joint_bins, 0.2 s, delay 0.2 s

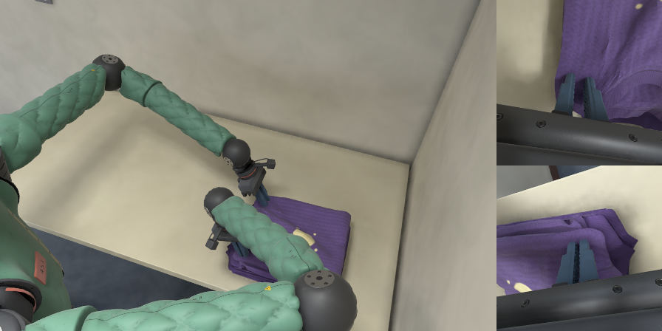R joints 100 24 -118 117 -107 80 54, 654 -34 90, 23 -25 -94, -63 70 -34, 4. L joints 84 45 -101 106 71 -48 19, 813 114 89, 34 -37 -87, -74 -67 0, 14. Torso joints 674. Base. Camera 291 -676 1192, 35 61 -71, 88 -47 3

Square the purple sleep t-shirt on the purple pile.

127 127 128 128 127 128 129 16 127 128 128 128 127 129 128 32 128 128 128 128
